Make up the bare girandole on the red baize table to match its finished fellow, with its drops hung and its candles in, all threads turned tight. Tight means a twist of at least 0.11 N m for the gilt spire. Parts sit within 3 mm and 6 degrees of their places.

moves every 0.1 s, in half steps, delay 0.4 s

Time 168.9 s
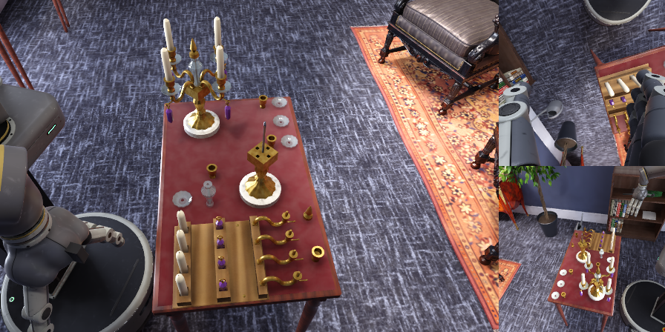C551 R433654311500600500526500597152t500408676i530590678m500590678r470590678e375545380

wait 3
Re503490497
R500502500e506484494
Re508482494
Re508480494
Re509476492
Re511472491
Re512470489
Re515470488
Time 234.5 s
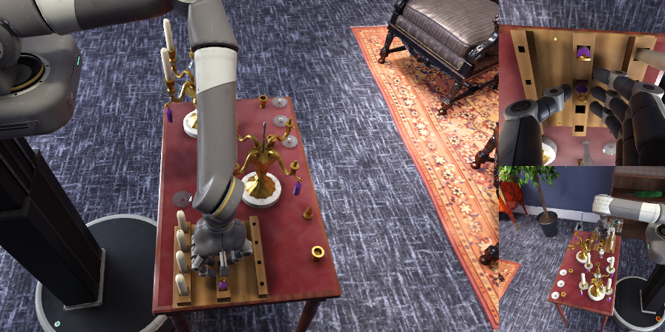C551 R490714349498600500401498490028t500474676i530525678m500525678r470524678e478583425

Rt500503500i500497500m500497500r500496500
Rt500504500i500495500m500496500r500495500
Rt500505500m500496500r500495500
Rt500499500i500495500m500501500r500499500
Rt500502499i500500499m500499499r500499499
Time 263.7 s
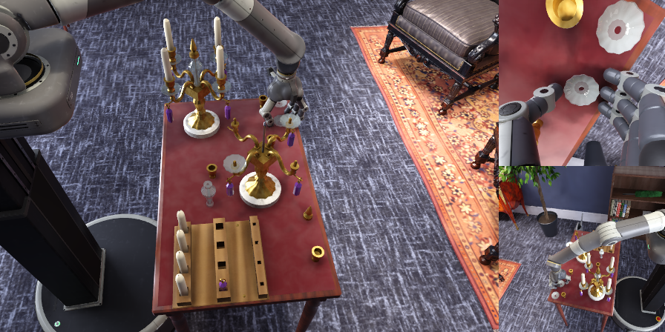C551 R535725486500600500590500544057t500459676i530540678m500539678r470539678e461593465

Ri500498500
Rt500504500
Rr500499500
R501492498i500499500m500494500
R501476498t500505499r500499500
R502450488i500499500r500499500
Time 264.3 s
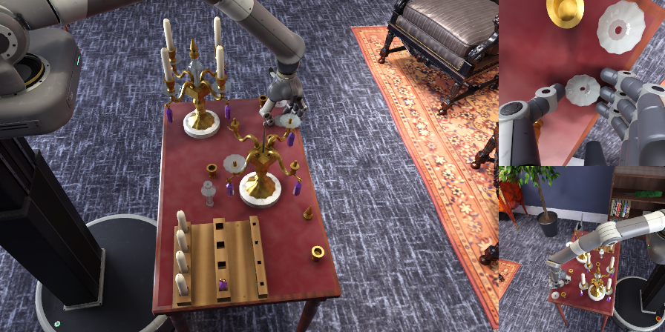C551 R535725486500600500590500544053t500462675i530535677m500538678r470535677e461593465

R503426467i500499500m500493499
R507406448r500499500
R510392434501500503500r500499500e496408475
R510386427
R509386425
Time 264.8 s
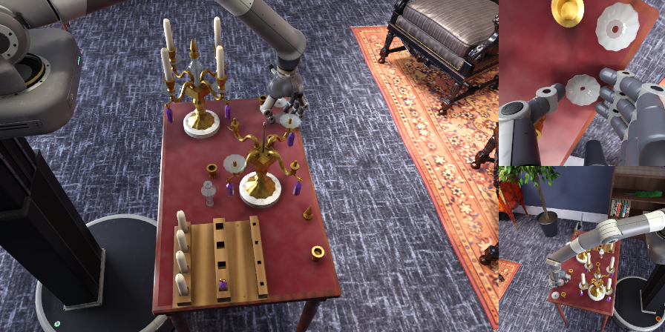C551 R535721485500600500590500544053t500462675i530534677m500538678r470534677e461588465

R509386423499500504500
R510386421
R511394413501500504500
R508404403
R502426389
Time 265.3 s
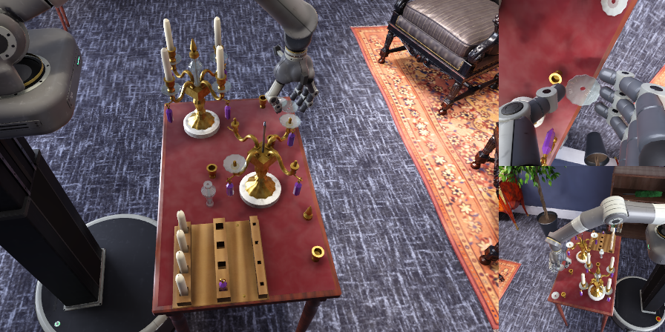C551 R538690467501600501590499544052t500463675i530534677m500539679r470533677e459562457

R496454376e499464447
R491476366501502503500e506476445
R490490363
R489496365499500502500
R489500372
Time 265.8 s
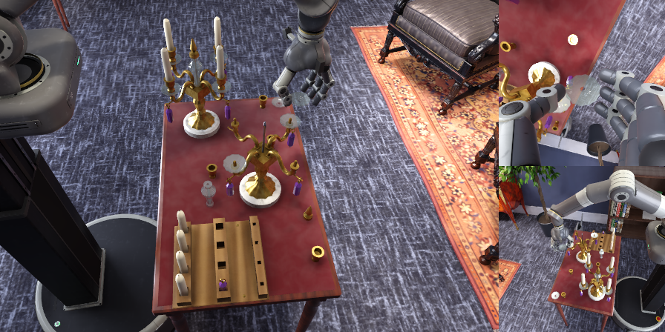C551 R540665445499600502590500544052t500463675i530533677m500539679r470533677e456543443

R491498391499500502500
R493498415
R495500439
R496500461
R499500478
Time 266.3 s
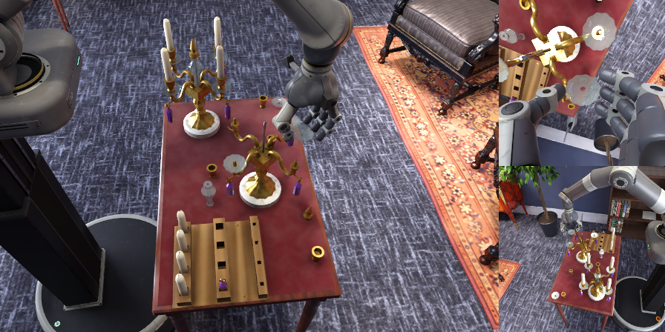C551 R538660408498600502590501544052t500463675i530533677m500539679r470533677e459538426

R499500491
hold
hold
R499500502
R497508509
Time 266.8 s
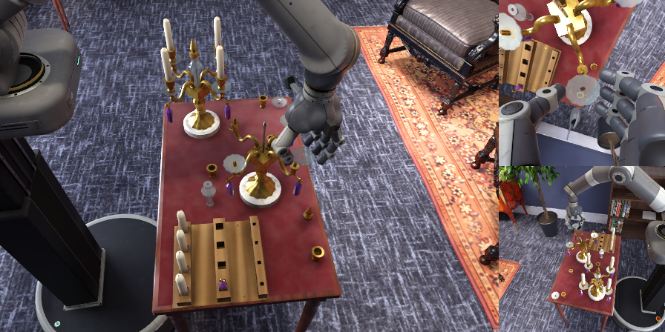C551 R537660390497600502590502544052t500463675i530533677m500539679r470533677e461538417

R494518517
R491522520501500498500
R492520518
R494514511
R497512503
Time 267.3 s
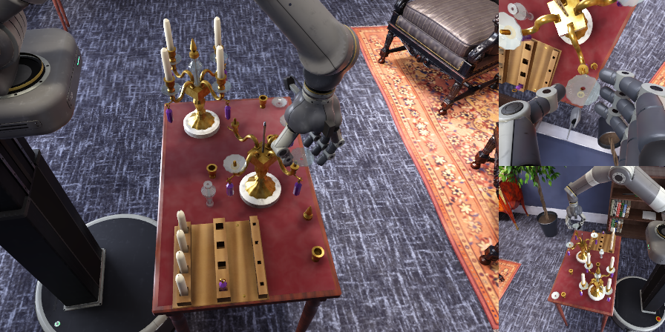C551 R536661390497600502590502544052t500463675i530533677m500539679r470533677e461538418

R499512502
R500514500
R500516500e506510508
R499518502
R499518502
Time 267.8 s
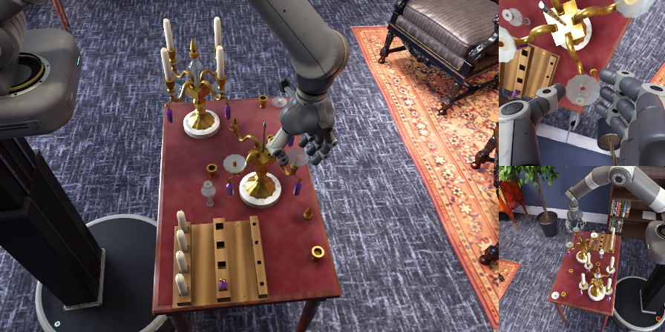C551 R535666394498600502590501544052t500463675i530533677m500539679r470533677e461539420

R500514500
R500508500
R500502500
hold
hold
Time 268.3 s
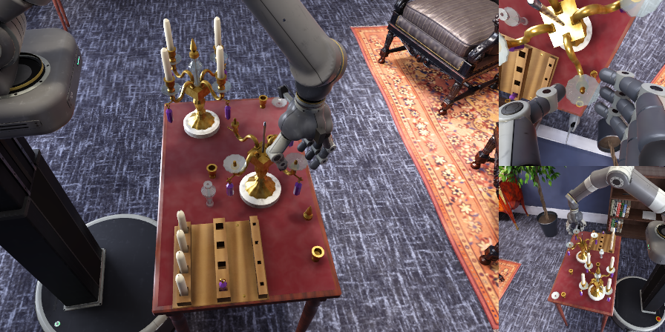C551 R534671394498600502590501544052t500463675i530533677m500538679r470533677e463541420

hold
Rt500502500m500496499
Rt500501500m500499500
Rt500499500i500502500m500501500r500502500
Rt500497500i500503500m500503500r500503500
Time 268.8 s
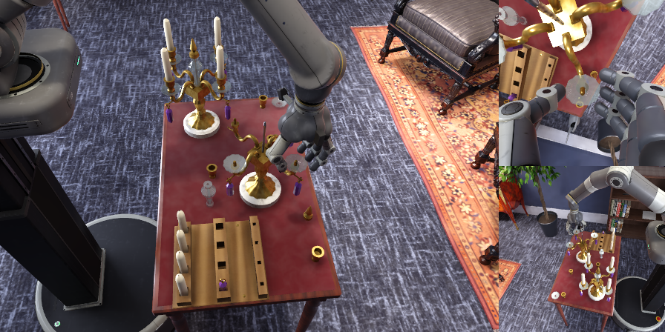C551 R534672394498600502590501544052t500463675i530533677m500538679r470533677e463542420

Rt500496500i500505500m500504500r500505500
Rt500492500i500508500m500507500r500509500
Ri500508500m500504499r500508500
hold
Ri500503501r500503501
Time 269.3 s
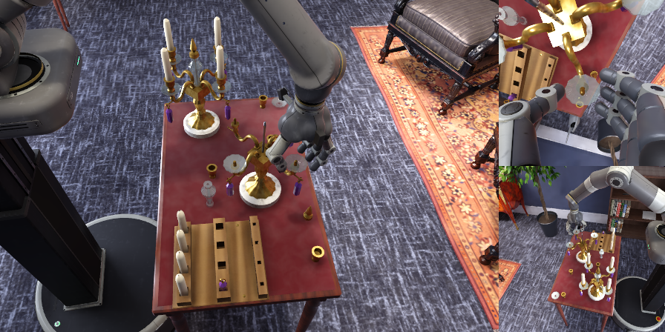C551 R534671394498600502590501544055t500461676i530535677m500540679r470534677e463542420

hold
R500494500
R500480500r500501500
R492462497t500507501i500492500m500493501r500492500
R475444492t500512501i500488500m500488501r500488500
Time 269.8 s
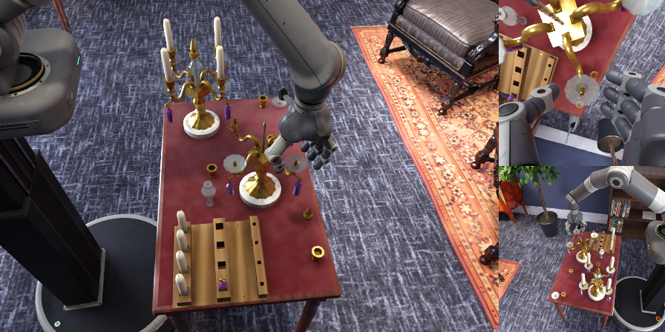C551 R535672394498600502590501544067t500454676i530543677m500545678r470543678e463542420

R449440483t500512500i500488500m500488500r500488500
R415446475t500502500i500499500m500499500r500499500
R390456475t500506498i500497499m500497499r500497499
R376470479t500502500i500499500m500499500r500499500
R372486486t500505499i500496499m500496499r500496499e425442496
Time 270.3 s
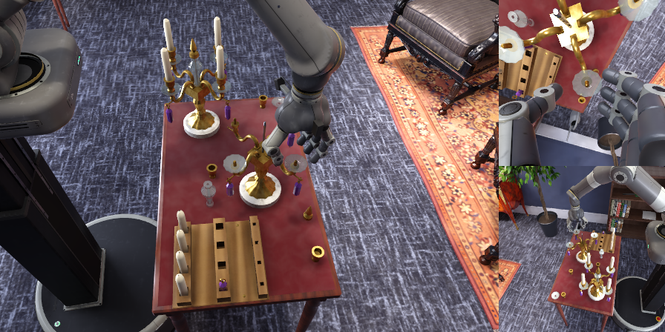C551 R532664393498600502590501544058t500458676i530538678m500540678r470539678e459536420

R373502495t500505499i500496499m500496499r500496499
R375520508t500501500i500499500m500498500r500498500
R380538523499500502500t500501500m500500501
R397558537500500500500t500499501m500500501
R421580553
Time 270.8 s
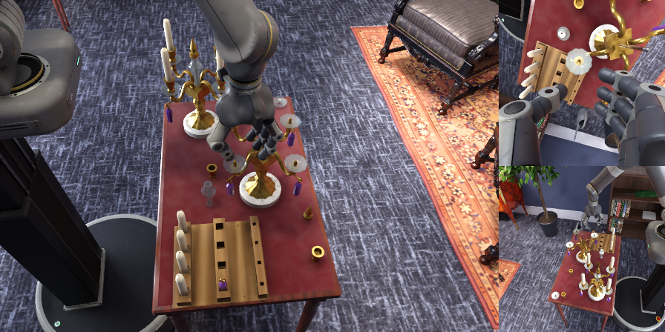C551 R499654387499600503590500544043t500466675i530532678m500533678r470532678e439517417

R447594562499500497500m500499500
R473602567499500496500
R491604569
R510604571501500496500
R524602572502500494500
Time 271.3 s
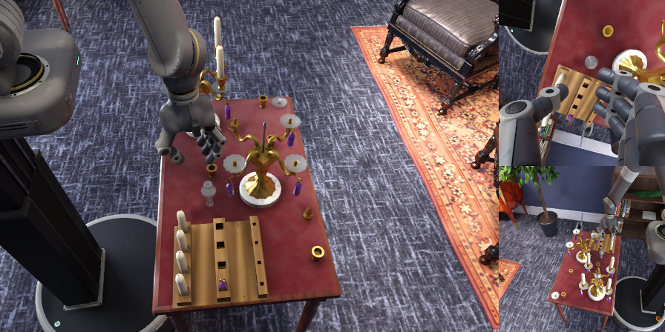C551 R471669396500600503590499544041t500467676i530531678m500532678r470531678e431511415

R532596568502500494500
R535582558
R533564547501500496500
R526546534
R518530521503500497500
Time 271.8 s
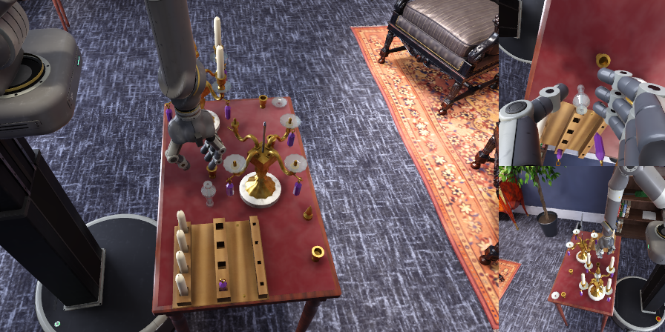C551 R472698415503600502590497544041t500467676i530531678m500531678r470531678e454529413

R513518513
hold
hold
hold
hold
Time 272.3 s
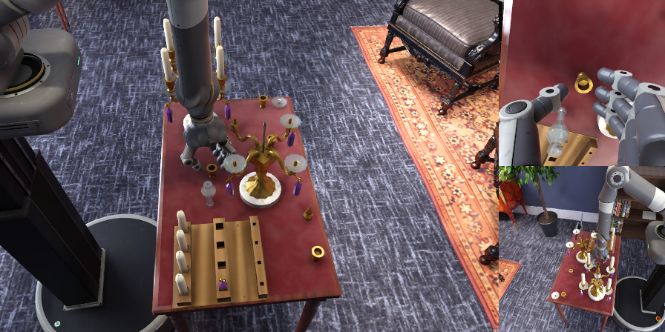C551 R478713425505600503590495543041t500467676i530531678m500531678r470531678e466545415

R499510502
R499522502t500504500i500496500m500496500r500496500e514522484
R500524500t500505500m500495500r500495500e515526482
R501522498t500505500i500496500m500495500e513522486
R502518501t500504500i500496500m500496500r500496500e511520487
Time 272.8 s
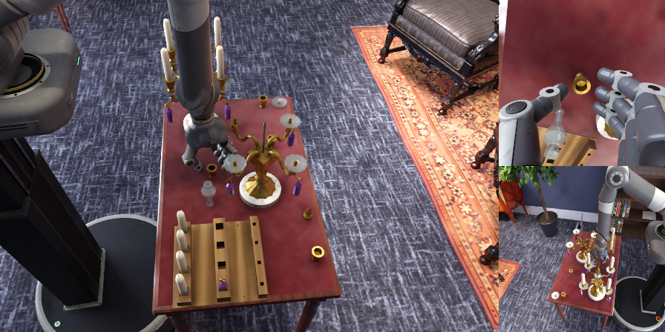C551 R479713425505600503590494544041t500467676i530531678m500531678r470531678e467546413

R500516500t500503499i500499500m500498500r500499500
Rt500501500i500498500m500498500r500499500
Rt500502500r500499500
Rt500500501
Rt500502500m500499500
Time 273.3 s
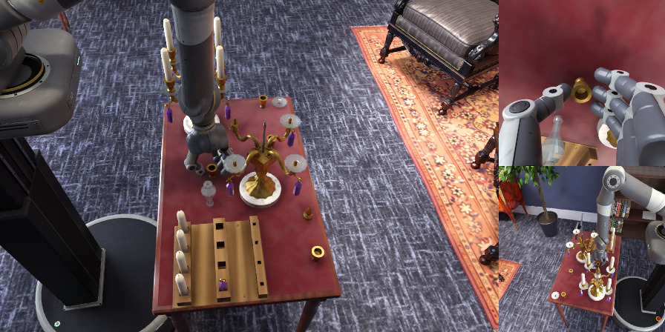C551 R479719426505600503590494544031t500472676i530527678m500526678r470526678e470552410

Rt500505498i500498499m500497499r500497499
Rt500507498i500497499m500496499r500496499
hold
Rm500496499
Ri500498500m500495499
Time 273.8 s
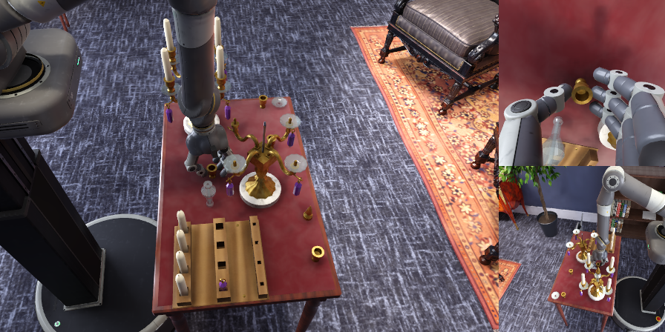C551 R479720426505600503590494543027t500474676i530525678m500524678r470524678e471553409

R500500500m500494498r500499500
R500498500
R500488500
R496472499r500499500
R486452487t500504499m500494499
R475434475
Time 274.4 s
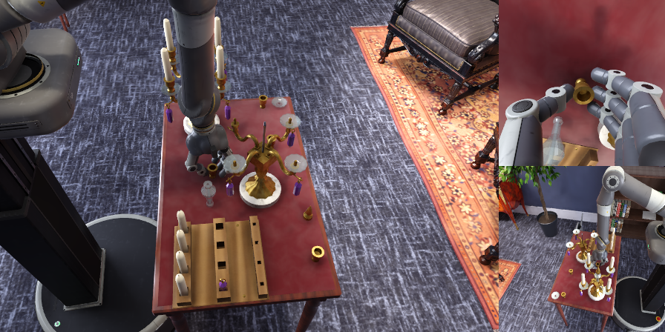C551 R479720426505600503590494544024t500477675i530522677m500524678r470520677e471553409

R468414464
R468398457
R480390459500500500500
R497388465501500498500
R520390467501500496500
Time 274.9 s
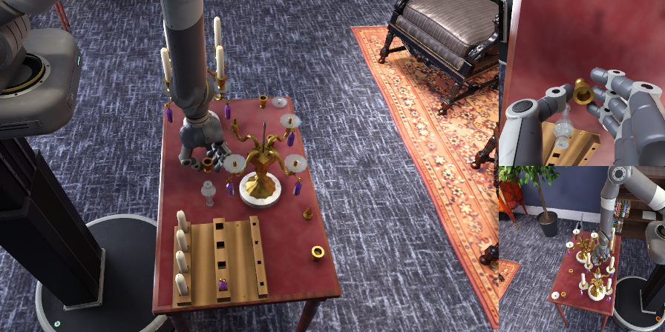C551 R475707422505600503590494544024t500477675i530521677m500524678r470520677e465543409

R539392465503500497500
R558400459503500497500e428458530
R569412452502500494500e454474512
R571430446501500496500i500499500m500493498
R567450440501500496500
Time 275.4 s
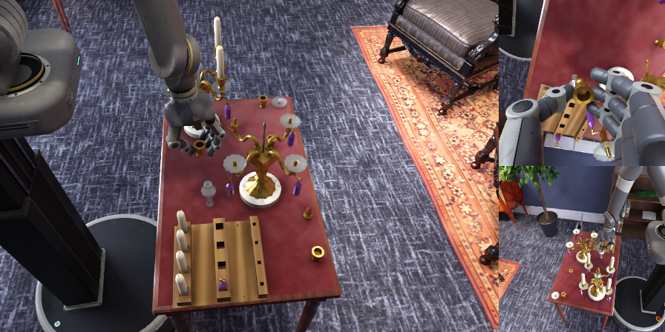C551 R475677411509599505589490544024t500477675i530521677m500524679r470519677e439517414

R554472442
R538488452
R524502466
R513510479
R505510491
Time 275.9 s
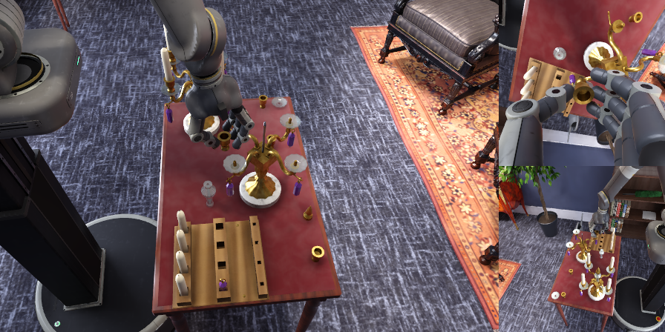C551 R492657397513599508589485543024t500477675i530521677m500524679r470519677e428510415

hold
R500498500
hold
hold
hold
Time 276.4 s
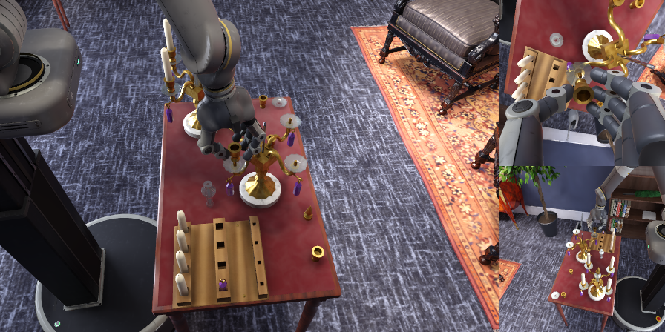C551 R497658391513599507589485543024t500477675i530520677m500524679r470519677e433512412

R497510508
R494518513501502498500
R495518509
R499512502
R500510500
R500512500
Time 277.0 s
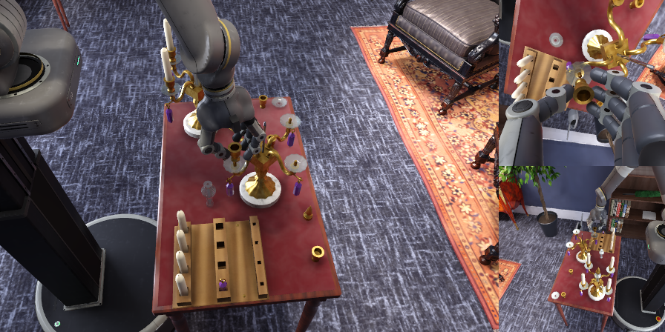C551 R497658391513599507589485543024t500477675i530520677m500524679r470519677e433512412

R500514500
R502514501
R502512501
R500510500
hold
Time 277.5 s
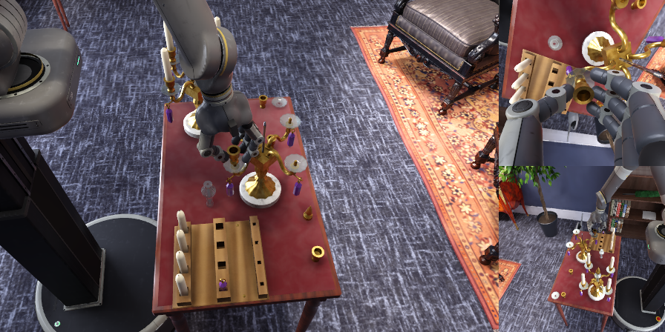C551 R496662392514599507589484543024t500477675i530520677m500524679r470519677e436514412

R498502499
Rm500492497
hold
Rt500503499m500494498
Rt500501500m500498500
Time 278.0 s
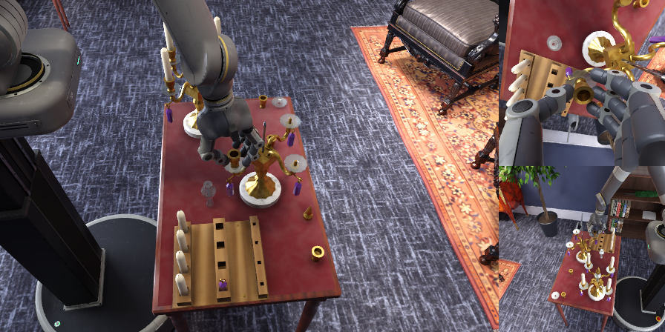C551 R497666393514599507589484543024t500477675i530520677m500524678r470519677e438515411

Rt500499500i500501500m500501500r500501500
Rt500498500i500503500m500503500r500503500
Rt500497500i500504500m500504500r500504500
Rt500495500i500505500m500504500r500505500
Rt500493500i500507501m500505500r500508501
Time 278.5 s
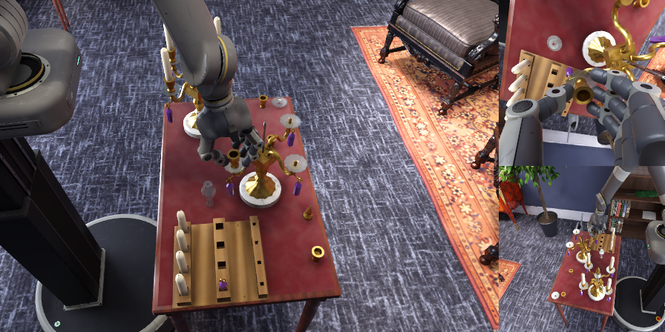C551 R496666392514599507589484543024t500476675i530520677m500524678r470519677e438515411

Rm500503500
Rr500505501
Rt500498500i500503500
R500498500i500502500r500502500
R500486500
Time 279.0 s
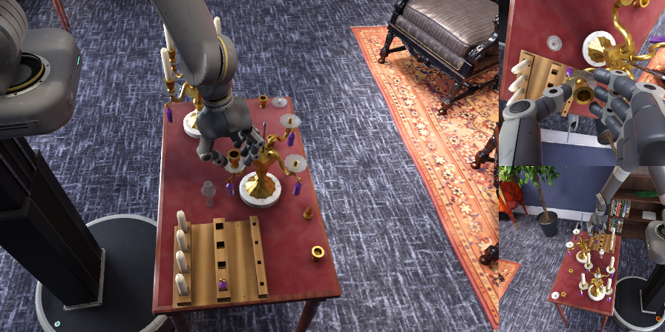C551 R496666392514599507589484543034t500472676i530526677m500529678r470525677e438515411

R500470500t500504500i500496500m500495499r500496500
R498458493
R498456480499502502500t500504500
R495468447499506504500t500501500i500500501m500499500r500499500
R492486417499508504500t500504499i500499500m500498500r500498500
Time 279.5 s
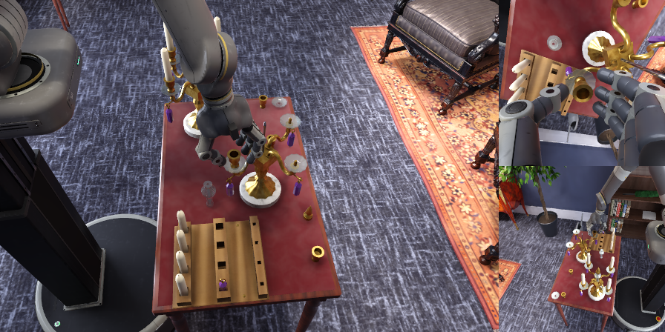C551 R497664392514599507589484543039t500468676i530530678m500531678r470530678e437514411

R491518397498512506500t500501500i500500501m500500501r500499500e533520471
R489548389498516506500t500503500i500498500m500499500r500498500e558538465
R491572396498518506500t500499501i500499500m500501500r500501500
R493584403496518507500t500500501i500498500m500499500r500500501
R493592409496518507500r500501500
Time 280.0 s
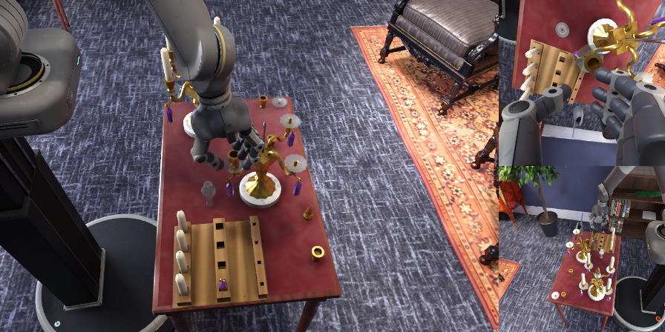C551 R495656379512599506591486538030t500473675i530527678m500526678r470526678e432511409

R491594415498518506500i500499500
R490596416498518506500
R492598423496516505500
R494600443497512503500r500499500
R496598467497508501500e536578455
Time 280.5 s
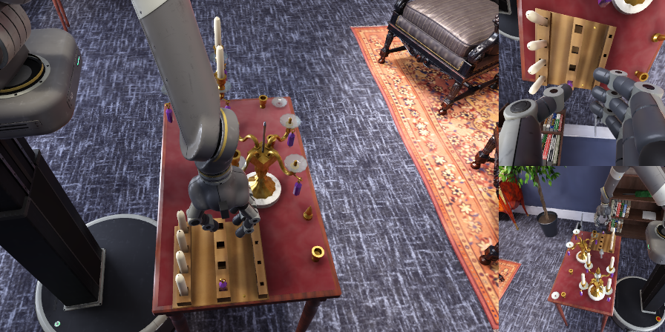C551 R493678351506600502597494522029t500473676i530525678m500525678r470525678e451527396

R498582487e526562469
R501562498499502497500e514542477
R501540503
R500524500
R499512502
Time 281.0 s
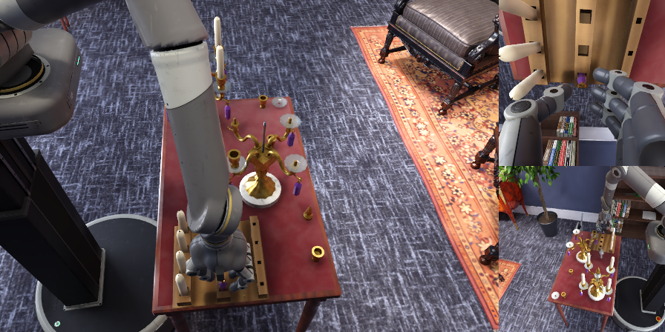C551 R491705335501600501599499511029t500473676i530525678m500525678r470525678e466550381

hold
hold
hold
R500508500t500505500i500495500m500496500r500496500
R501516498t500503499i500498500m500499500r500499500
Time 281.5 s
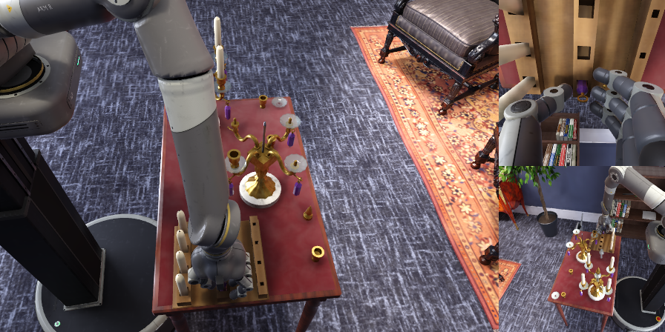C551 R491714335502600501599498510029t500473676i530525678m500525678r470525678e468558377

R501514498t500506498i500497499m500497499r500498499
R502508501t500501500i500499500m500499500r500499500
Rt500503499i500498499m500498499
Rt500500501i500498501m500498501r500498501
R500500500t500501500i500499500m500499500r500499500
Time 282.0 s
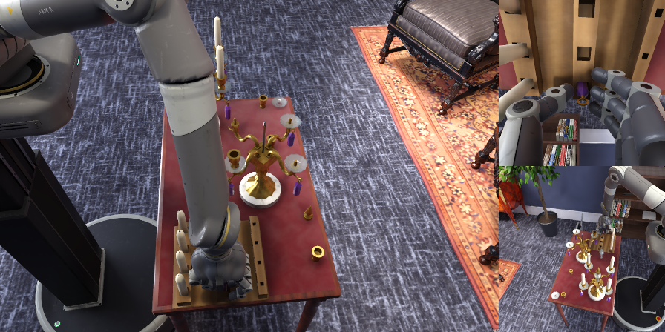C551 R491715335502600501599498510024t500476676i530522678m500523678r470523678e468559376

Rt500504499i500498499m500498499r500498499
Rt500504501i500494500m500495500r500495500
Ri500495500
Rt500498501m500501501
Rt500501500i500499500m500499500r500501500
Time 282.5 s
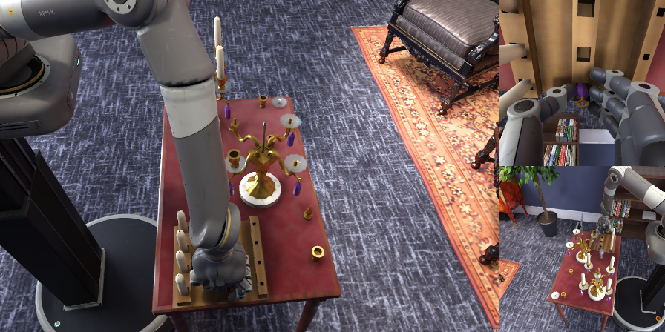C551 R492716335502600501599498510020t500478675i530520678m500521678r470521678e469560375

Rt500505498i500498499m500498499r500499499
Rt500507498i500497499m500496499r500498499
Rt500507497
Rt500506498i500496498m500495498r500498499
Rt500505498
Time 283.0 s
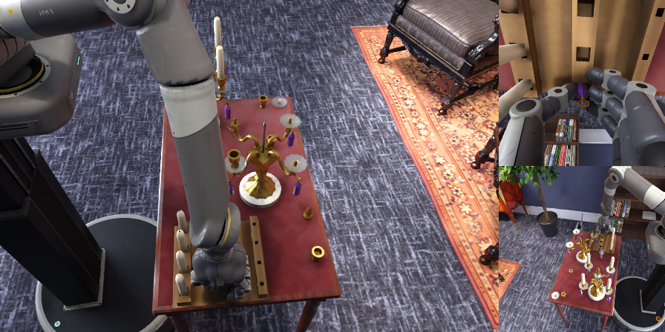C551 R492716335502600501599498510017t500479676i530517679m500520679r470518678e469560375

Ri500495498
hold
R500498500
R500488500
R500474500
R500462500
R499456502
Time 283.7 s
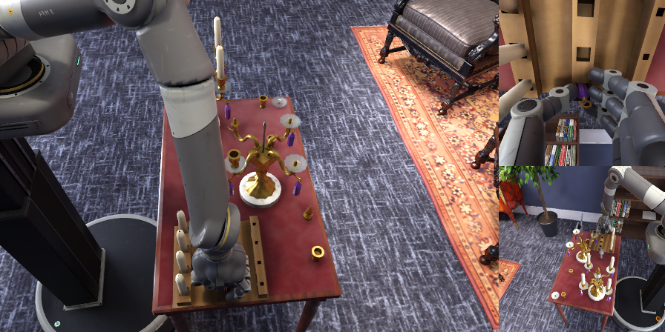C551 R492716335502600501599498510015t500482676i530518678m500520678r470515677e469560375

R498452512499508502500
R496450530499520502500
R490446560500538500500
R484444585500554500500
R475444599500568500500e483448611
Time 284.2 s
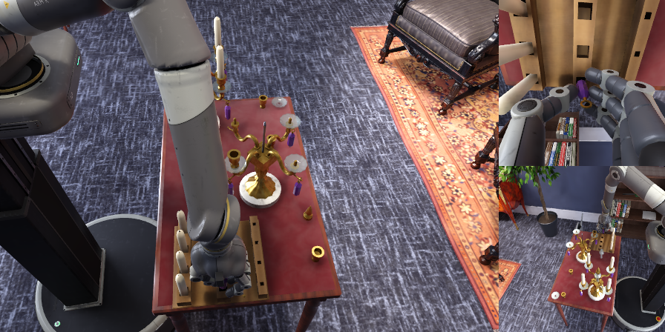C551 R492709335502600500599498510015t500482675i530513677m500520678r470515677e467554378

R469448608500578500500e478452621
R466456607500582500500e472460619
R463462602500582500500
R465470596500580500500
R467476590499576502500
